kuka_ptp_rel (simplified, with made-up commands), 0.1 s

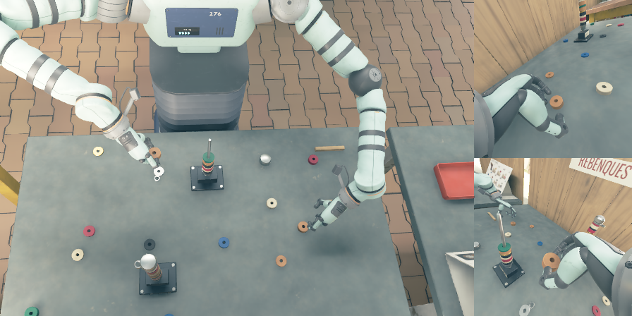R joints 107 84 -103 128 87 -29 73, 453 -132 227, -16 44 -88, 94 33 0, 17, tips 14 19 91, 14 58 92, 5 38 53. L joints 53 59 -49 62 136 -63 -13, 582 300 46, -23 -41 -88, -87 50 0, 29, tips 12 -11 91, 13 -68 91, 5 -37 62. Torso joints 215. Base. Camera 899 -54 1142, -42 13 -90, 9 99 10

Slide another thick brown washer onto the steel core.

R: PTP_REL {A1 1.40, A2 -3.36, A3 1.29, A4 -1.90, A5 3.35, A6 -0.84, A7 -1.13}
R: GRIP(1.0)
L: PTP_REL {A1 -0.02, A2 -0.07, A3 -0.01, A4 -0.08, A5 -0.02, A6 0.01, A7 -0.04}
L: GRIP(28.5)
